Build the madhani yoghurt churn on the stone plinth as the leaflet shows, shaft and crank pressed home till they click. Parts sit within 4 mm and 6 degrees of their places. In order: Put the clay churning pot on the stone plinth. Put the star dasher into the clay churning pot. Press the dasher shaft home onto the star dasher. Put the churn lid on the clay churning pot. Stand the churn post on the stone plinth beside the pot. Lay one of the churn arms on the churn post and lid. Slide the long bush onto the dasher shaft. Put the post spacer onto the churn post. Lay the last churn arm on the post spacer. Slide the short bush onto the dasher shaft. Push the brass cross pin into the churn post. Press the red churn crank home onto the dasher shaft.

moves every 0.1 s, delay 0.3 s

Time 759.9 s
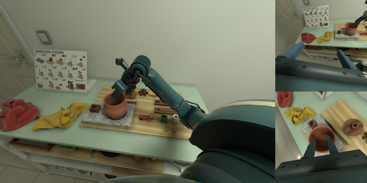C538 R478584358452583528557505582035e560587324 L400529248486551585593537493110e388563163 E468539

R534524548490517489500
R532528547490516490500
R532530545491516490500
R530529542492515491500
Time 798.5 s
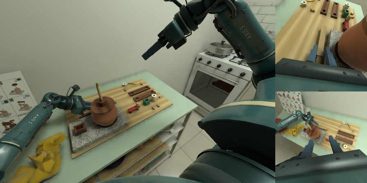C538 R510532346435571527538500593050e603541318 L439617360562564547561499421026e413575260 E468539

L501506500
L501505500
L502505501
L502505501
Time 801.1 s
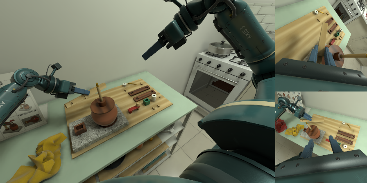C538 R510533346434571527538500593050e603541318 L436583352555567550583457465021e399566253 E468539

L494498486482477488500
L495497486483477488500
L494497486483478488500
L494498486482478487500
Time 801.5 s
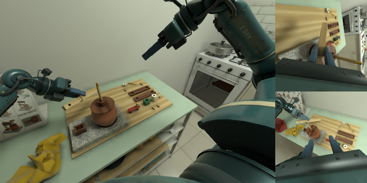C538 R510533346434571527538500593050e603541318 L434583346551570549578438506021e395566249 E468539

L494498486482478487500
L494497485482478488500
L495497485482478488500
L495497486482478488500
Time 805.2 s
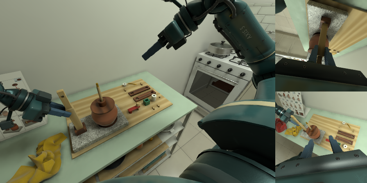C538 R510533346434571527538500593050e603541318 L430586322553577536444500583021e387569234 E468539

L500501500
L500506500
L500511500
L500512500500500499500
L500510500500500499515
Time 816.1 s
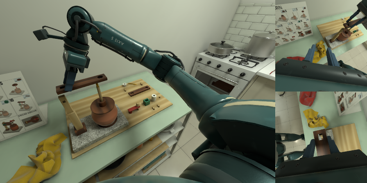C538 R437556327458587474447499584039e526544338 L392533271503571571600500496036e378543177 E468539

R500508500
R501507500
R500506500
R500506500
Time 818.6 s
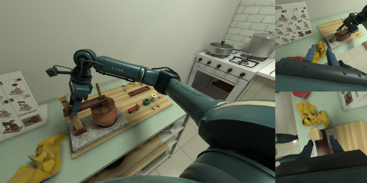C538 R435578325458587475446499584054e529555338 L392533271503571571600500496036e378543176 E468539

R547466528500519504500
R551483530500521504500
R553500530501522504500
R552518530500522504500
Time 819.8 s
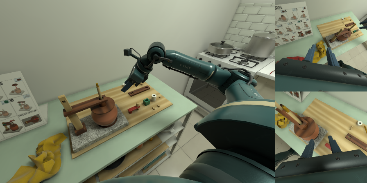C538 R491579358441578519525496597046e596552323 L392533271503571571600500496036e378543176 E468539

R551535528500520503500
R549534527500520504500
R546531525501518504500
R537525520501514503500
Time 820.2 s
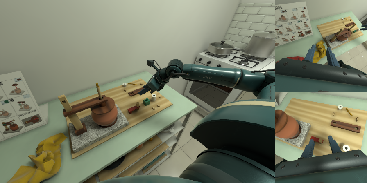C538 R513594370445575536553497585046e608543312 L392533271503571571600500496036e378543176 E468539

R526518514500510501500
R514510507500506500500
hold
hold
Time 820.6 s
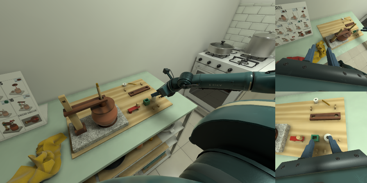C538 R530606380451572549571500570046e611539308 L392533271503571571600500496036e378543176 E468539

hold
R496505505
R492511509
R490516511501500500500
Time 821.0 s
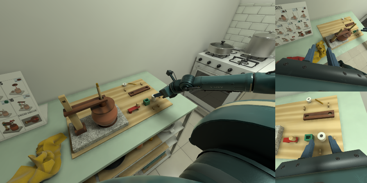C538 R533607381453572551574500568046e611539308 L392533271503571571600500496036e378543177 E468539

R490518510
R493517508
R496514505
R498510503
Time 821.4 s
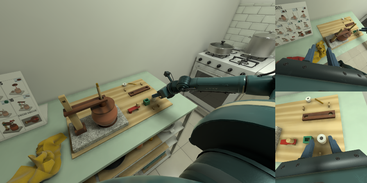C538 R530612385453572551573499568046e608546312 L392533271503571571600500496036e378543176 E468539

R498505502
R499502501
hold
hold
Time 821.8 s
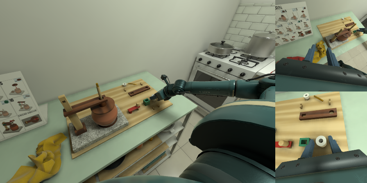C538 R528618387453572551573499568046e606550314 L392533271503571571600500496036e378543176 E468539

R500499500500500500460
R500499500500500500460
R500500500500500500460
R500500500500500500463
hold
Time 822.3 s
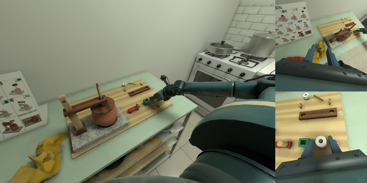C538 R528618387453572552573499568041e606550314 L392533271503571571600500496036e378543176 E468539

hold
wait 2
R500488500
R498474499
R491463492500499500500
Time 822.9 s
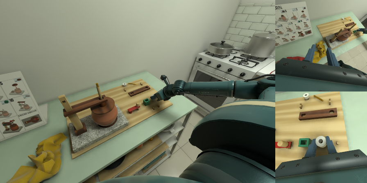C538 R528618387453572552573499568030e606550314 L392533271503571571600500496036e378543176 E468539

R482460483500497500500
R475459478500495500500
R472460475500495501500
R471462474500495500500
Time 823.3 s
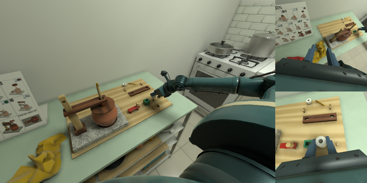C538 R525606384453572551573499569030e608545312 L392533271503571571600500496036e378543176 E468539

R471463473500494500500
R470463473500494500500
R470464473500494500500e489505513
R469465472499494500500e484507517
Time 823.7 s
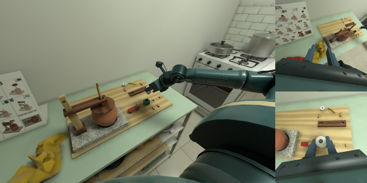C538 R513589373449572548568499574030e607544313 L392533271503571571600500496036e378543177 E468539

R468465472499494500500e479508521
R468467471500495501500
R467468470500494501500
R467469470500494500500
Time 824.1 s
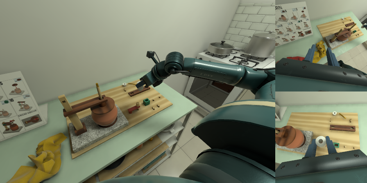C538 R500574361445572542561500579030e601547320 L392533271503571571600500496036e378543177 E468539

R466469470500494500500
R466471470500494500500
R467474470499494500500
R473479475499495500500
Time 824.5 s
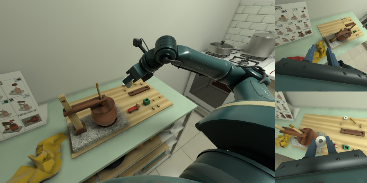C538 R486560348441572538554500584030e585550331 L392532271503571571600500496036e377543177 E468539

R481486482500496501500
R490493490
hold
hold
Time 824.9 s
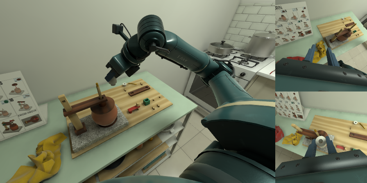C538 R474550337439572532547500588030e569547338 L392532271503571571600500496036e378543177 E468539

hold
R491501505499500497500
R481502509498500495500
R473502513497500493500
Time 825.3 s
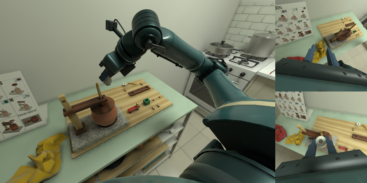C538 R472549335438572532546500589030e568547338 L392532271503571571600500496036e378543177 E468539

R471503514497500493500
R476504511497500494500
R484506508499500496500
R492506504
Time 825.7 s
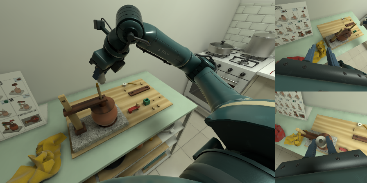C538 R462550340445578529546500589030e555545341 L392532271503571571600500496036e378543177 E468539

R497506501500500500500
R500506500
R500506500
R499507501
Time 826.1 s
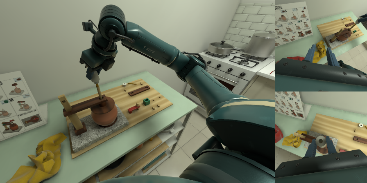C538 R457552342448581528546499589030e550545341 L392532271503571571600500496036e378543177 E468539

R499508501
R499507500
R500506500500500502500
R501506499502500504500
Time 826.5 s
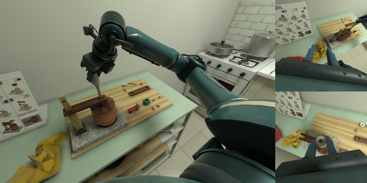C538 R457555343448581528546499589030e551547341 L392532271503571571600500496036e378543177 E468539

R503505499503500506500
R502503499502500504500
R501500500
hold
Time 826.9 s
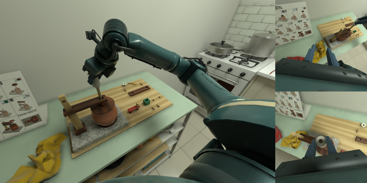C538 R458558342444577529546500589030e554550341 L392532271503571571600500496036e378543177 E468539

hold
R501506499502500503500
R502513499503500506500
R502520499503500505500
R501524500
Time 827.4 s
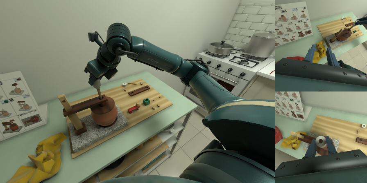C538 R458559342442575531546499589030e556551340 L392532271503571571600500496036e378543177 E468539

R500524500500500501500
R500520501
R500512500
hold
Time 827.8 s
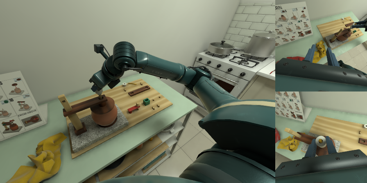C538 R458568342438572533546499589030e561557338 L392532271503571571600500496036e378543177 E468539

hold
hold
R500501500
R500503500
R500504500e502498500
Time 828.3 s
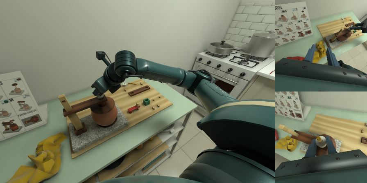C538 R458571342438571532546500589030e562559338 L392532271503571571600500496036e378543177 E468539

R500503500
R500504500
R500505500
hold
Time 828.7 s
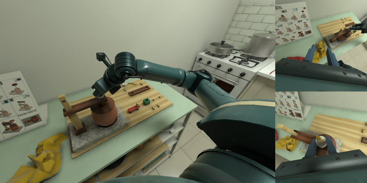C538 R458573342438572532546500589030e562558338 L392532271503571571600500496036e378543177 E468539

hold
hold
R500504500
R500507500500500500516
R500506500
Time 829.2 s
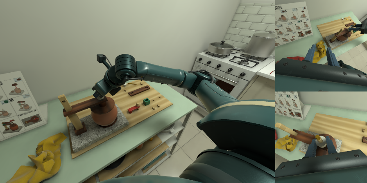C538 R458574342438572532546500589030e562559338 L392532271503571571600500496036e378543177 E468539

hold
hold
hold
hold
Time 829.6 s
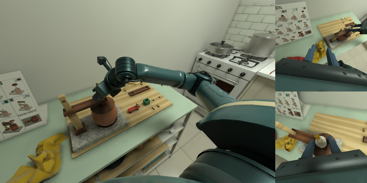C538 R458576342438572532546500589046e563560337 L392532271503571571600500496036e378543177 E468539

R508491496
R517480492
R521467490501500500500
R520461490
R513464493
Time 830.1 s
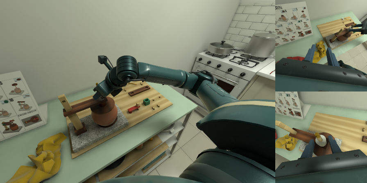C538 R462572340438572532546500589046e565558337 L392532271503571571600500496036e378543177 E468539

R505471497
R500483500
hold
hold
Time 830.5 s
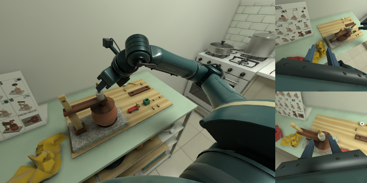C538 R468557337438571533546499589046e567551338 L392532271503571571600500496036e378543177 E468539

hold
B500499501
B499495505
B498489511
R501500500 B497483518
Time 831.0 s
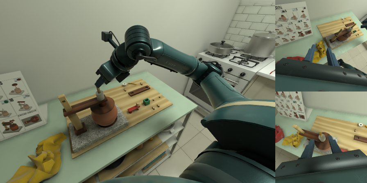C538 R467556337438571533546499589046e566550339 L392532271503571571600500496036e378543177 E468539

B497478523
B496474527
B496470531
B495467535
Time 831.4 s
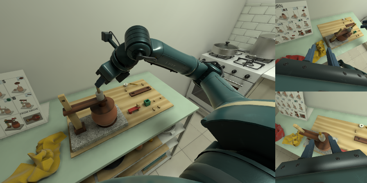C538 R467556337438571533546499589046e566550339 L392532271503571571600500496036e378543177 E468539

B495465537
B495463538
B495463539
B495463539
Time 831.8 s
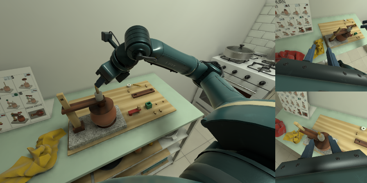C538 R467556337438571533546499589046e566550339 L392532271503571571600500496036e378543177 E468539

B495465537
B496467534
B496471531
B496475527
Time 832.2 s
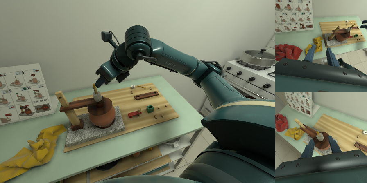C538 R467556337438571533546499589046e566550339 L392532271503571571600500496036e378543177 E468539

B497479523
B498484517
B498489511
hold
